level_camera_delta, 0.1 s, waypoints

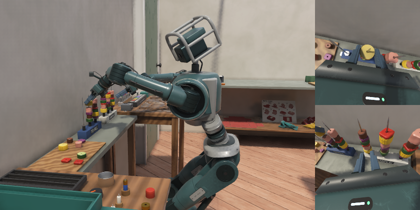R -255 314 1769, -84 50 -21, -24 1 97, 16. L -381 299 1517, -68 72 12, 16 0 99, 41. Base. Camera 1264, 0 21 98, 100 0 0

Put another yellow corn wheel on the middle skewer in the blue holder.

R500500499 L501512500500499499497 B501501501
